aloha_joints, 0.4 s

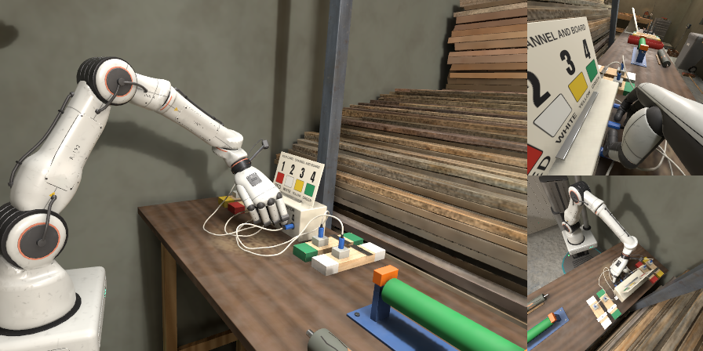R joints -31 25 95 -67 74 124, 681 184 33, 40 11 -91, 13 -99 -6, 10, tips 26 43 154, 26 87 156, 9 61 101, -14 57 92, -31 55 82. Torso joints 398. Base. Camera 266 -809 443, 33 91 -24, 94 -33 5
[-0.536, 0.434, 1.661, -1.166, 1.296, 2.172, 0.07, 0.026, 0.043, 0.154, 0.026, 0.087, 0.156, 0.009, 0.061, 0.101, -0.014, 0.057, 0.092, -0.031, 0.055, 0.082, 0.398, 0.000, 0.000, 0.000]

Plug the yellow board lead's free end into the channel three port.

[-0.545, 0.386, 1.693, -1.169, 1.321, 2.156, 0.13, 0.025, 0.040, 0.155, 0.024, 0.095, 0.157, 0.009, 0.062, 0.105, -0.014, 0.057, 0.094, -0.030, 0.055, 0.084, 0.398, 0.000, 0.000, 0.000]
